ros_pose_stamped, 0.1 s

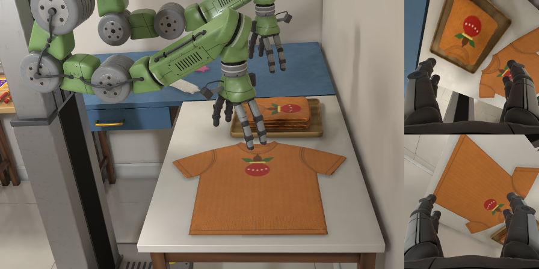R 459 -220 1000, 0 1 -100, -60 80 1, 126, tips 18 -74 147, 18 74 147, -18 74 147, -18 -74 147. L 530 213 1013, -1 0 -100, 45 -89 0, 126, tips 18 74 147, 18 -74 147, -18 -74 147, -18 74 147. Base. Camera 532 -1261 1562, -14 87 -48, 99 10 -9
right_pose: {position: {x: 0.4587, y: -0.2200, z: 1.0001}, orientation: {x: -0.314, y: 0.949, z: 0.004, w: 0.001}}
right_gripper: {position: 0.1261}
right_thumb: {thumb_x: 0.0184, thumb_y: -0.0738, thumb_z: 0.1467}
right_index: {index_x: 0.0184, index_y: 0.0737, index_z: 0.1467}
right_middle: {middle_x: -0.0184, middle_y: 0.0736, middle_z: 0.1467}
right_ring: {ring_x: -0.0184, ring_y: -0.0736, ring_z: 0.1467}
left_pose: {position: {x: 0.5302, y: 0.2130, z: 1.0134}, orientation: {x: -0.973, y: -0.231, z: 0.005, w: 0.001}}
left_gripper: {position: 0.1261}
left_thumb: {thumb_x: 0.0184, thumb_y: 0.0740, thumb_z: 0.1466}
left_index: {index_x: 0.0184, index_y: -0.0741, index_z: 0.1465}
left_middle: {middle_x: -0.0184, middle_y: -0.0741, middle_z: 0.1465}
left_ring: {ring_x: -0.0184, ring_y: 0.0741, ring_z: 0.1465}
base: {forward: 0.0000, left: 0.0000, turn_left: 0.000}

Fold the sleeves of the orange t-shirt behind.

right_pose: {position: {x: 0.4761, y: -0.2420, z: 1.0043}, orientation: {x: -0.375, y: 0.927, z: 0.001, w: -0.002}}
left_pose: {position: {x: 0.5651, y: 0.2255, z: 1.0196}, orientation: {x: -0.961, y: -0.278, z: -0.001, w: 0.003}}
base: {forward: -0.0001, left: 0.0000, turn_left: 0.000}
